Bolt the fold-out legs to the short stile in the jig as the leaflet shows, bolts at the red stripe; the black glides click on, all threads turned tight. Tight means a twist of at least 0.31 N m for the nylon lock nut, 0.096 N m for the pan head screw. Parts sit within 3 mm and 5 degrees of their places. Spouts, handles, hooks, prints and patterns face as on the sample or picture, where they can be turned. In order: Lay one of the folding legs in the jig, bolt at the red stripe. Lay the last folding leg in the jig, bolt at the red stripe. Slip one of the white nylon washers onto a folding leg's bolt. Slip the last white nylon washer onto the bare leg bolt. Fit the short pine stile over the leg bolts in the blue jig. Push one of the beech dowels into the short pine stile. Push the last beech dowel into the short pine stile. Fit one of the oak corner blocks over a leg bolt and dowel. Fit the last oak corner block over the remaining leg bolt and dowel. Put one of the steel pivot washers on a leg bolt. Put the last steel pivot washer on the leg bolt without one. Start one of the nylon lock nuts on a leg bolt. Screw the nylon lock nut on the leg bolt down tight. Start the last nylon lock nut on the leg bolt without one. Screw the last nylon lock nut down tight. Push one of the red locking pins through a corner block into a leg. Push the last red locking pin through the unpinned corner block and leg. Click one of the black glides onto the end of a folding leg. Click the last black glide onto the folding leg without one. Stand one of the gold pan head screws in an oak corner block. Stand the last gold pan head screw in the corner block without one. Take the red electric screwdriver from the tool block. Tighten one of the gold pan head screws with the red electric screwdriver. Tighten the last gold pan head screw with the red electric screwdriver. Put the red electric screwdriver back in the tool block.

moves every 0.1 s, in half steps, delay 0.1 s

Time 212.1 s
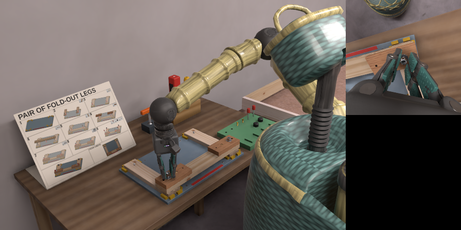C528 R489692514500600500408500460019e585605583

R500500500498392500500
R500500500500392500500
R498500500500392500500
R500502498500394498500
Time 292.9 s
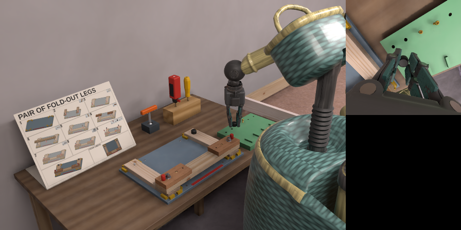C528 R553695604501600501600499498021e654580574

R405490448
R405490448
R405490448
R405492448
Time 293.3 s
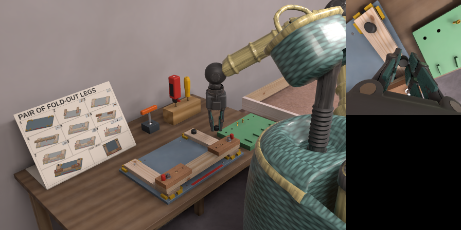C528 R533693593501600501600499498021e635577574

R407492448
R407494448
R405492448
R405492450
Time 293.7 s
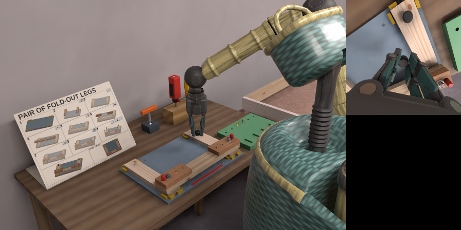C528 R513692581501600501600499498021e615574572

R407494448
R407494448
R405494448
R405496448
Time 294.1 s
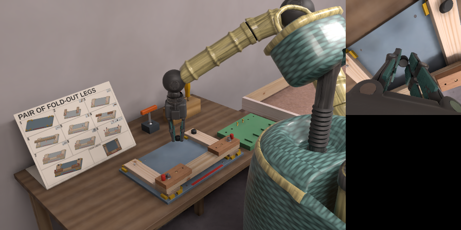C528 R493690570501600501600499498021e596574568

R407498448
R407500450500500502500
R407500450
R411504451
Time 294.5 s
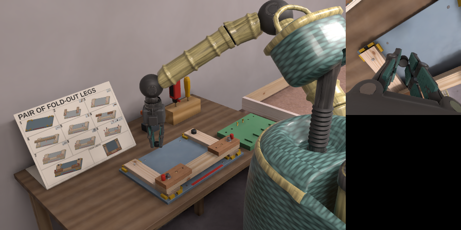C528 R472690558501600500600499498021e578577562

R420508455
R440514466
R462514479
R482510490
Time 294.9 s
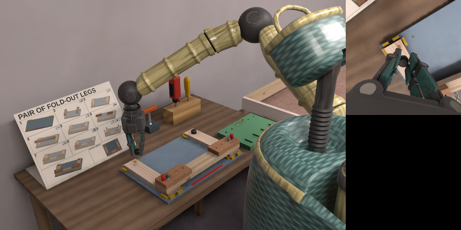C528 R457692550501600500600499498021e565581558

hold
hold
hold
R500502500
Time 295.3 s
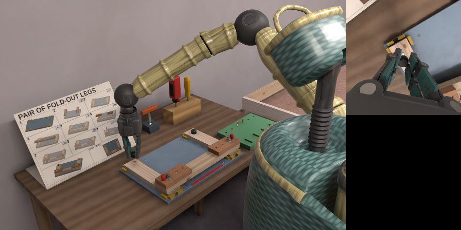C528 R456693549500600500600500498021e564582558

R500506502
R500510502
R500512500
R500512500
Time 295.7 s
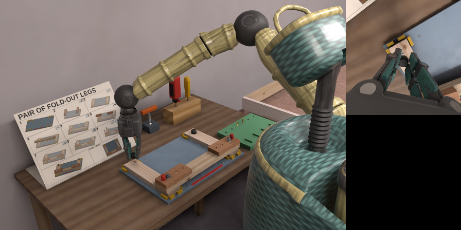C528 R456695549500600500600500498021e564583558

R498510500
R498510500
R500512500
R500512500
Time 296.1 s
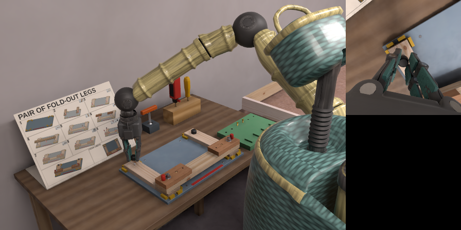C528 R456698549500600500600500498021e563584558

R498512500
R498512502
R500512502
R500510500
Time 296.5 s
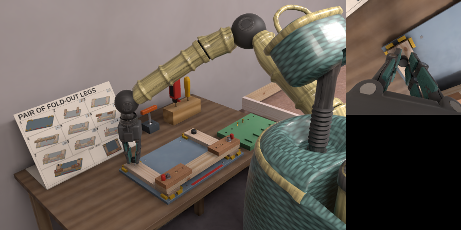C528 R455700549500600500600500498021e562585559

R500510500
R500510500
R500510500
R500510500
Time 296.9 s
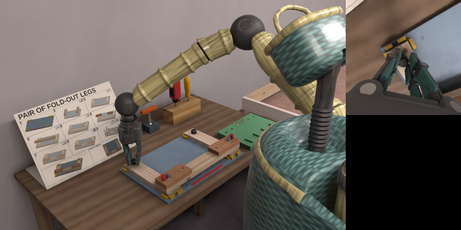C528 R455702549500600500600500498021e561586559

R500512500
R500512500
R500510500
R500516500
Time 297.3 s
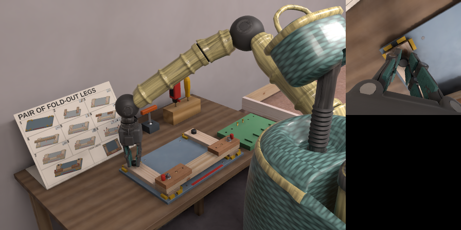C528 R455704549500600501600500498021e561587559

R500520500
R500524500
hold
hold
R498502502
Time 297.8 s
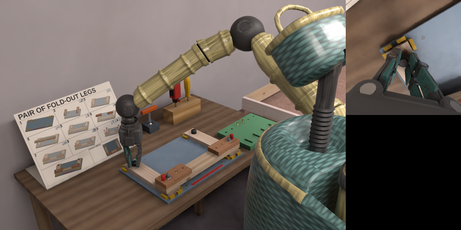C528 R456704549500600500600500498021e561587559

hold
hold
hold
hold
